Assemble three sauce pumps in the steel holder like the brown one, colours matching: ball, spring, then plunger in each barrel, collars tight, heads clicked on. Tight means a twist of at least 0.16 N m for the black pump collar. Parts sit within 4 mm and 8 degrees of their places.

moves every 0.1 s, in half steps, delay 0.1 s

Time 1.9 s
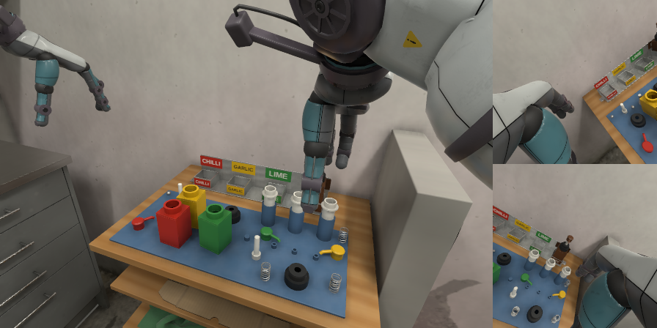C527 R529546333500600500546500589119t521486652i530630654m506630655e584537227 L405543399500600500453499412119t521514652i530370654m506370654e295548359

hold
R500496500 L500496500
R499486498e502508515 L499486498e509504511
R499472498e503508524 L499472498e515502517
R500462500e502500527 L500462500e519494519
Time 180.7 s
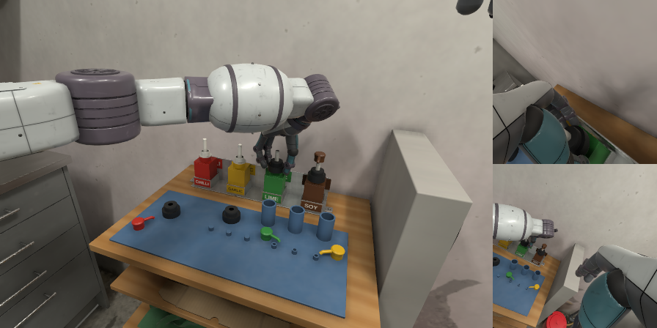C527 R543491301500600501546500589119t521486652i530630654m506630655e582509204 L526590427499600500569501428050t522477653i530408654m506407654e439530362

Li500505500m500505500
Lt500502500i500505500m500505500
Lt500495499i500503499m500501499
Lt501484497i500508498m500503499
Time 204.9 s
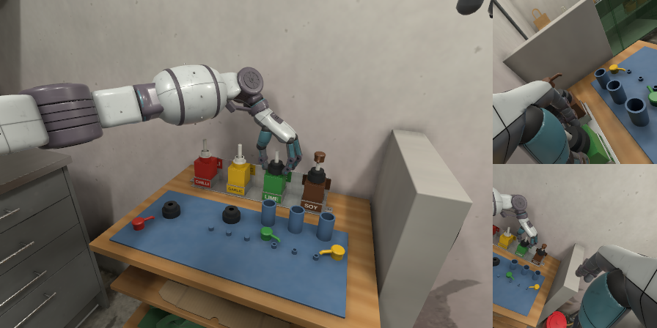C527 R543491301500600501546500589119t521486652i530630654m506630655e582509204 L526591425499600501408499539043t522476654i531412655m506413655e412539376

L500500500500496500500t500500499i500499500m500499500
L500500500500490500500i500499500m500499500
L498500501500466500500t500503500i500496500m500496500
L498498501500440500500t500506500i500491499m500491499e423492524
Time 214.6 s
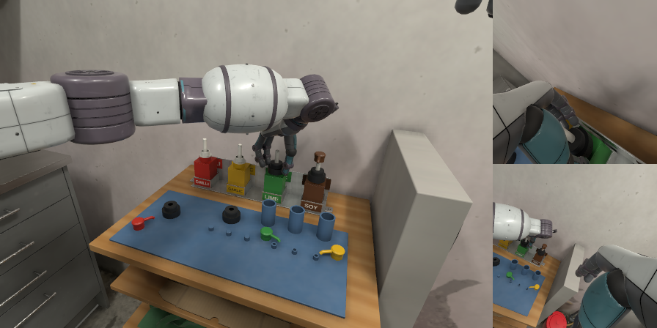C527 R543491301500600501546500589119t521486652i530630654m506630655e582508204 L525590427499600500565501424056t522480653i530404654m506404654e436531364

Lt500501500i500504500m500505500
Li500504500m500505500
Li500504500m500505500
Lt500501500i500504500m500505500
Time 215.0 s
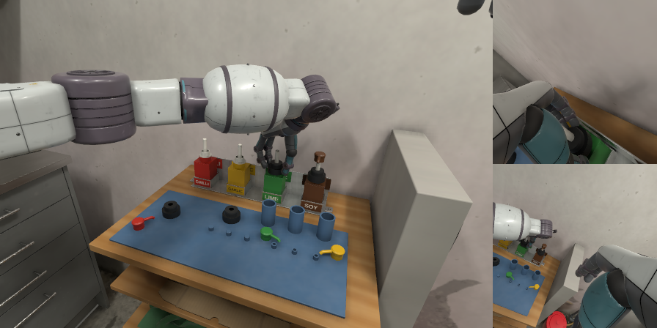C527 R543491301500600501546500589119t521486652i530630654m506630655e582508204 L526590427499600500565501424048t522479653i530410654m506411654e436531364

Li500504500m500505500
Li500499500m500505500
Lm500505500
Lt500495500i500502500m500500499
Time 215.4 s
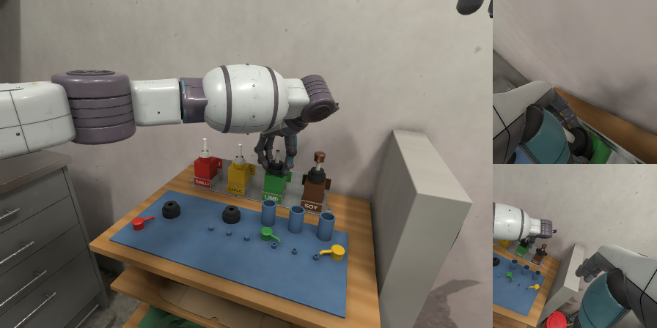C527 R543491301500600501546500589119t521486652i530630654m506630655e582508204 L526590427499600500565501424046t521480653i530413654m506416655e436531364

Lt501484498i500509498m500503498
Lt501475496i500515497m500506498
Lt502473495i500516496m500509497
L500500500500512500500t502473495i500517496m501510497
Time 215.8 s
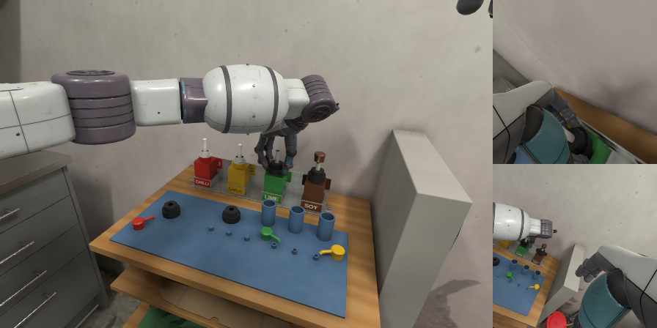C527 R543491301500600501546500589119t521486652i530630654m506630655e582508204 L526590427499600500565501424042t521477653i530414654m505416654e436531364

L500500500500542500500i500518496e448490534
L500500500500566500500t502475495i499517496
L499500498498578501500
L499500498497582499500t502474494i499518495e403494545
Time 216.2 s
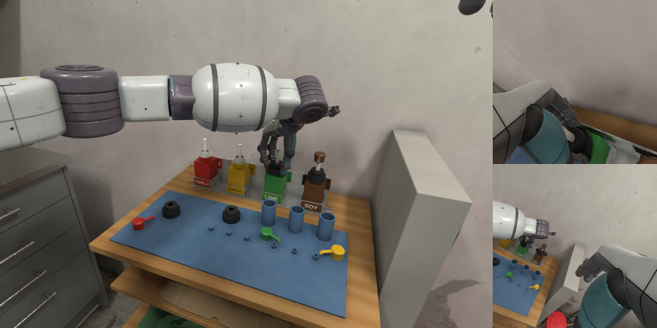C527 R543491301500600501546500589119t521486652i530630654m506630655e582508203 L526590427499600501543501410041t521477653i530414655m506417654e427529370

L499500498499582498500
L499500498499582498500
L499500498497582499500e418504527
L499500498496574498500
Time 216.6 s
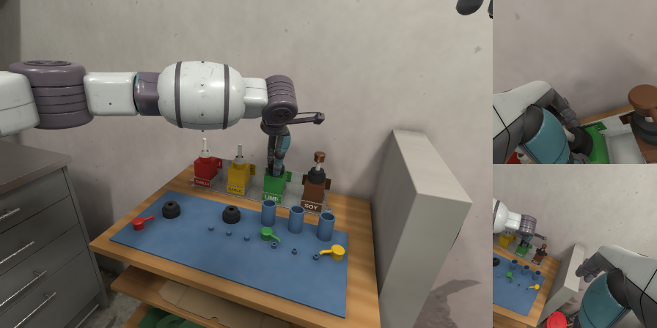C527 R543491301500600501546500589119t521486652i530630654m506630655e582508203 L526590427497600501486501401041t522477653i530414655m506417654e409529378

L501500497498560497500
L501500497498542497500e463506509
Lt494474494
Lt491475494
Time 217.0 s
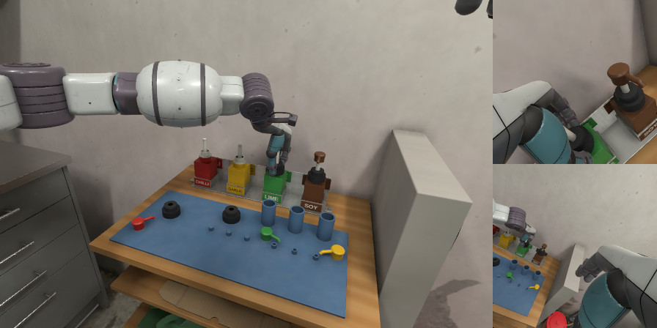C527 R543491302500600501546500589119t521486652i530630654m506630655e582509204 L526590427498600501446500416040t529476653i529413655m506419654e398530381

hold
hold
L501500495498522501500t489475494
L501500495498536501500
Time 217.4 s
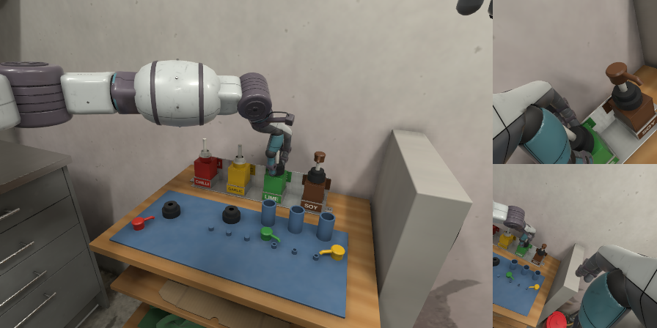C527 R543491301500600501546500589119t521486652i530630654m506630655e582509204 L526590427499600501445500416040t529476653i529413655m506419654e397530381

L500500496499528498500
L501500495499514498500t488476494i501521495
hold
hold
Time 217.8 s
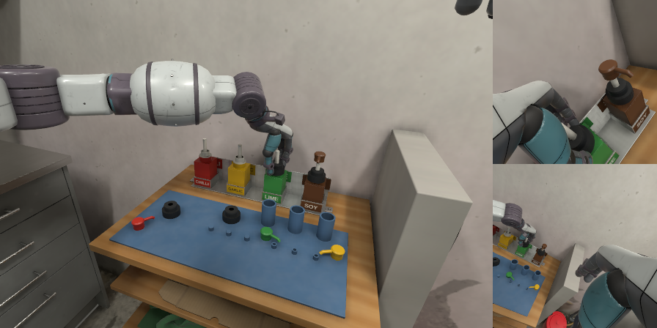C527 R543491302500600501546500589119t521486652i530630654m506630655e582509204 L526590427499600501433500426040t528475653i529412655m506419654e395531381

Lt491482496i500516496m501505498
Lt497494499i500505499m500502499
Lt500501500i499500500m500499500
Li500499500
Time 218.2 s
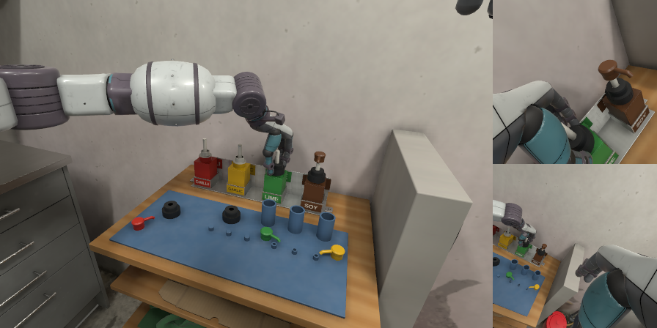C527 R543491301500600501546500589119t521486652i530630654m506630655e582509204 L526590427499600501433500426041t528475653i529411655m505418654e395531381

Lt499501500
Lt499501500i500499500m500499500
Lt500503500i500498500m500497500
Lt497507500i500494500m501491500
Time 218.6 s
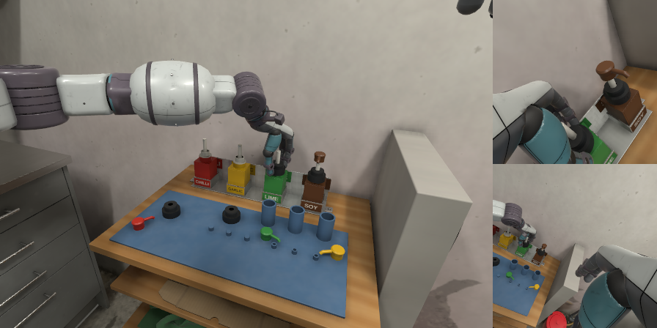C527 R543491301500600501546500589119t521486652i530630654m506630655e582509204 L526590426499600501432500427045t528477653i529409655m505416654e395531381

Lt496506500i501494500m501486500
Lt495502500i501497500m501486500
Lt496499500m500493500
Lt497497500m500501500
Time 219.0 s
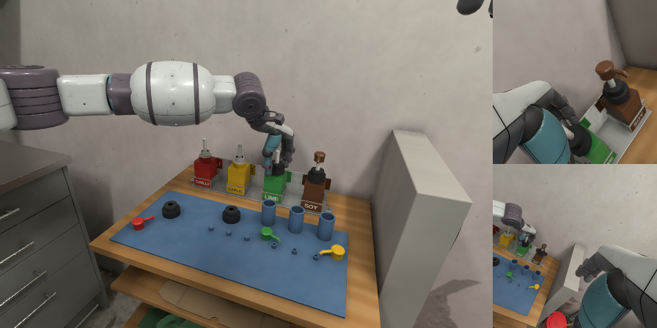C527 R543491301500600501546500589119t521486652i530630654m506630655e582509204 L526590426499600500431500427060t524483653i530403655m506401654e395531381

hold
hold
L500478500t500501500i500499499m500499500
L500450500
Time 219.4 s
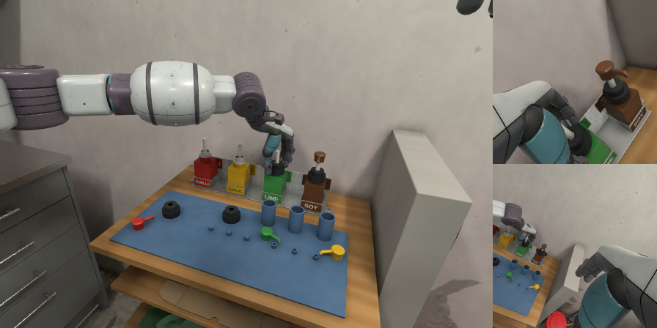C527 R543491301500600501546500589119t521486652i530630654m506630655e582509204 L526590426499600500431500427056t522480653i530404655m506404654e395531381

L499422498e498456501
L492414491e494450501
L469422472500494500500e464456506
L445448452500488500500e442468509
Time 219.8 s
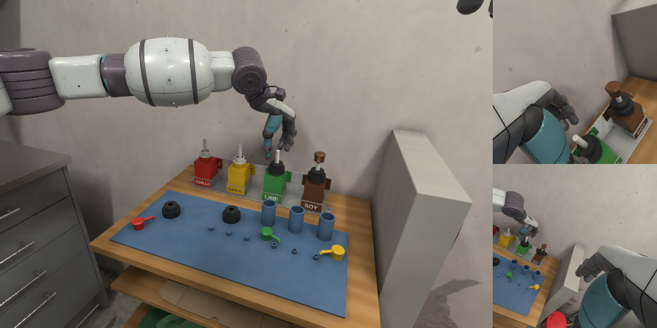C527 R543491301500600501546500589119t521486652i530630654m506630655e582508204 L525574425499600501432500427059t522481653i530403654m506402654e394524382

L429486438498482501500e431484509
L427508434498478501500e436492506
L431540437498474501500e442510505
L437556442498474501500e453518503
